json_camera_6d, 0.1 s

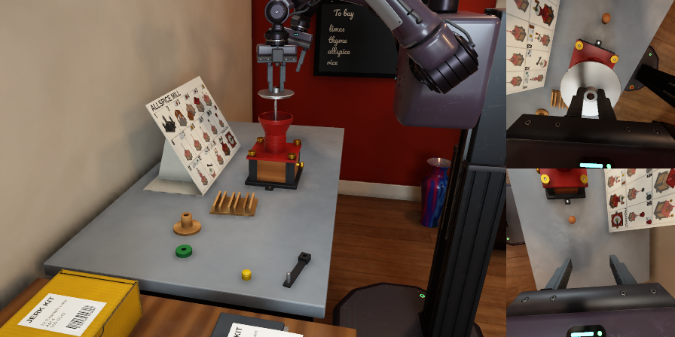R 123 -364 1461, -27 93 25, -94 -31 14, 64. L 67 -239 1210, 1 92 40, 100 -2 3, 22. Base. Camera 553, -1 -92 -40
{"right": {"position": [0.123, -0.364, 1.461], "rotation": [-0.208, 0.197, -0.958, -0.940, -0.310, 0.140], "gripper": 0.064}, "left": {"position": [0.067, -0.239, 1.210], "rotation": [-0.031, -0.395, 0.918, 0.999, -0.019, 0.026], "gripper": 0.022}, "base": [0.000, 0.000, 0.000]}

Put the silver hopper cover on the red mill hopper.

{"right": {"position": [0.123, -0.364, 1.461], "rotation": [-0.208, 0.197, -0.958, -0.941, -0.310, 0.140], "gripper": 0.064}, "left": {"position": [0.067, -0.237, 1.210], "rotation": [-0.031, -0.395, 0.918, 0.999, -0.020, 0.026], "gripper": 0.000}, "base": [0.000, 0.000, 0.000]}
